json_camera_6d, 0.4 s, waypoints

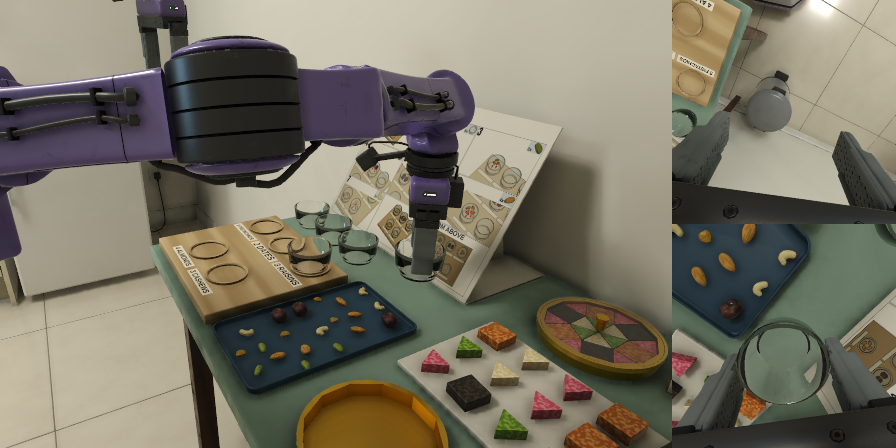R 124 41 697, -2 91 41, 14 -40 90, 72. L -326 -300 925, -3 91 41, -73 -29 61, 94. Base. Camera 413, 3 -91 -41
{"right": {"position": [0.124, 0.041, 0.697], "rotation": [-0.990, -0.074, 0.118, 0.138, -0.405, 0.904], "gripper": 0.072}, "left": {"position": [-0.326, -0.300, 0.925], "rotation": [-0.680, 0.280, -0.677, -0.732, -0.294, 0.614], "gripper": 0.094}, "base": [0.000, 0.000, 0.000]}

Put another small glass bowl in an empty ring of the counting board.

{"right": {"position": [-0.053, 0.013, 0.720], "rotation": [-0.990, -0.077, 0.118, 0.139, -0.400, 0.906], "gripper": 0.069}, "left": {"position": [-0.327, -0.300, 0.925], "rotation": [-0.680, 0.281, -0.677, -0.732, -0.294, 0.614], "gripper": 0.094}, "base": [0.000, 0.000, 0.000]}
